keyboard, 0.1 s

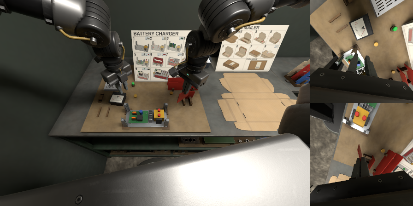R 138 360 319, 0 100 0, -61 0 79, 1. L -152 378 346, 0 100 0, 68 0 73, 21. Base. Head -11 55. Camera 544, 0 82 57, 100 0 0

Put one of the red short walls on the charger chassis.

R> a13 s9 q9 x1
